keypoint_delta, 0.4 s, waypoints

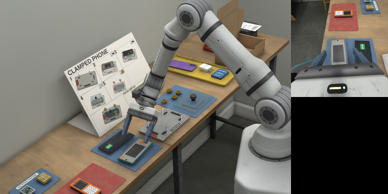R -116 1104 1474, -38 70 -60, -85 0 53, 88. Base. Camera 1175, -4 53 85, 100 7 0

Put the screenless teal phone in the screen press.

R498540487 B500500500
